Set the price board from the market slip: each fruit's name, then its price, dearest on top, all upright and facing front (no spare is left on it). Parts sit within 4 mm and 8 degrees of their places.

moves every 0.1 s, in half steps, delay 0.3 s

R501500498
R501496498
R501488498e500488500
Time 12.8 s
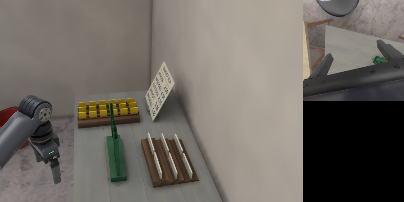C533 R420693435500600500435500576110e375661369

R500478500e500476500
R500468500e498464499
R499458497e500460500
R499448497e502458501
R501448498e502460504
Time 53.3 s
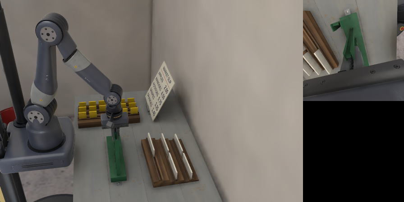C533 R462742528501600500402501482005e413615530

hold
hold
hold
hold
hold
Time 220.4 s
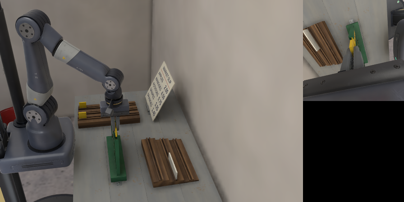C533 R464717516501600500401501483005e395611529

R500534500
R498526499500498500517
R498514499
R500504500500500500500
R500500500
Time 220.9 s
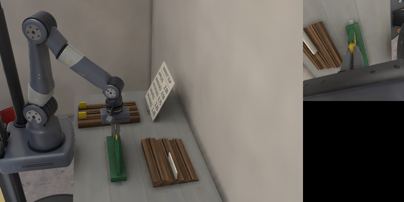C533 R464726516500600500402500482015e401612528

hold
hold
R499488497
R499472502
R495442511500506500500
R490416529500512500540
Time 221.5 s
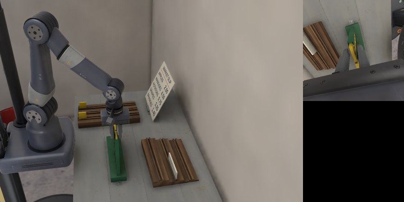C533 R464726516500600500402500482022e401612528

R479402555500522500540
R468404579500530500540
R460412593500538500540
R454426596502542501540
R446452601502544501540
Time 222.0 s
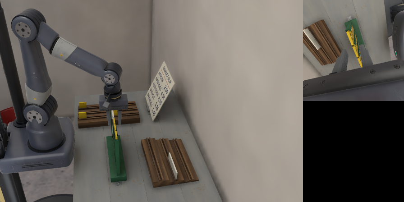C533 R460704528501600500400501498044e383611531

R439478601502544501540
R433492600502546501539
R430498596502546501500
R425502593502546501500
R421502588502546501500
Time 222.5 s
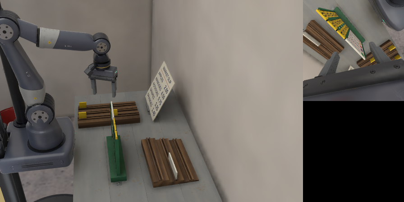C533 R447692552501600499406501533084e368612525

R417502583502544501500
R420502573503540502500
R441502551503528502500
R465502528502516501500
R486502512502508501500
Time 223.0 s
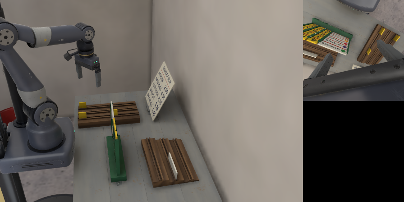C533 R424692577501600500430501571110e371613515

hold
R500500500
hold
hold
hold
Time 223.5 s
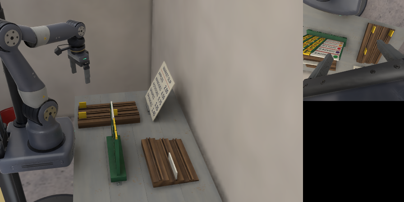C533 R419692581501600501436500577110e373613513

hold
hold
hold
hold
hold
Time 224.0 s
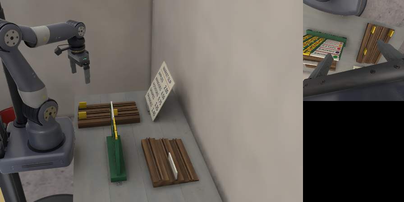C533 R419692581501600501436500576110e373613513

hold
hold
hold
hold
hold
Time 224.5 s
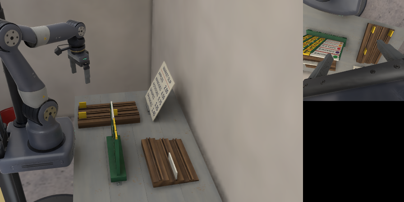C533 R419692581501600501436500576110e373613513

done
